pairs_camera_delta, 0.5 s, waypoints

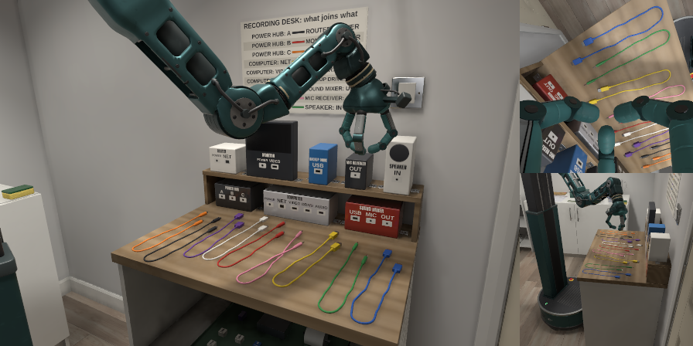R 230 -43 747, 3 96 26, -100 3 -2, 19, tips 0 -18 137, 16 9 136, -15 9 136. Base. Camera 430, -2 -97 -26

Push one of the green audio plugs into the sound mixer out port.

position x=+3 y=+127 z=+34 thumb thumb_x=+0 thumb_y=+0 thumb_z=+0 index index_x=-1 index_y=+0 index_z=+0 middle middle_x=+0 middle_y=+0 middle_z=+0 | base forward=+0 left=+0 turn_left=+0.0
